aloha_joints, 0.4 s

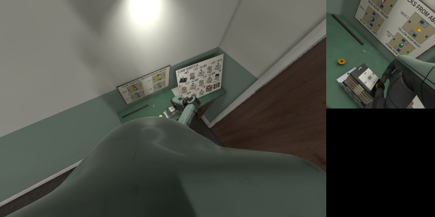R joints 42 11 80 37 -78 -74, 526 -228 72, 3 1 -100, 88 47 3, 7, tips 23 38 128, 24 75 130, 8 53 76, -13 50 68. Torso joints 805. Camera 91 -14 965, 44 -10 -89, -22 -98 0
[0.731, 0.192, 1.401, 0.642, -1.368, -1.289, 0.06, 0.023, 0.038, 0.128, 0.024, 0.075, 0.130, 0.008, 0.053, 0.076, -0.013, 0.050, 0.068, 0.805]

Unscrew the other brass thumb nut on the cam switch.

[0.710, 0.420, 1.067, 0.648, -1.660, -1.825, 0.00, 0.023, 0.042, 0.126, 0.025, 0.069, 0.128, 0.008, 0.053, 0.076, -0.013, 0.052, 0.067, 0.805]
